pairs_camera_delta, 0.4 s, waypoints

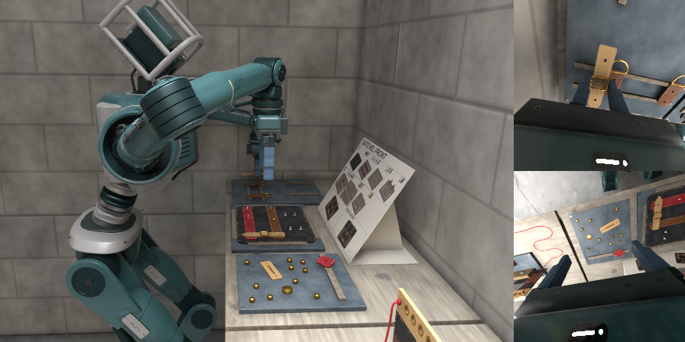R 20 -9 979, -2 96 27, -7 -27 96, 110. L 2 4 1787, -1 96 27, 7 27 -96, 31. Base. Camera 539, 2 -96 -27

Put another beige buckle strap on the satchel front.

R: position x=+0 y=+0 z=+0 | L: position x=+4 y=+41 z=-161 rotation rx=-0.2 ry=+0.0 rz=+0.1 grip=-9 | base forward=+0 left=+0 turn_left=+0.0
